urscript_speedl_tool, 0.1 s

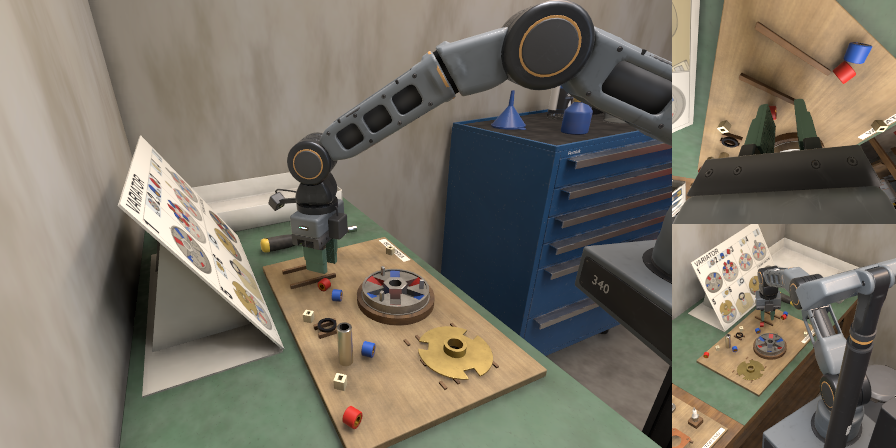R -43 346 592, 0 100 0, 46 0 89, 27. Camera 403, -2 42 91, 100 5 0

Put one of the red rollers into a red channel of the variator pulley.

speedl(in_tool([0.009, -0.057, 0.000, -0.05, -0.02, 0.46]), a=5)
rq_move(182)
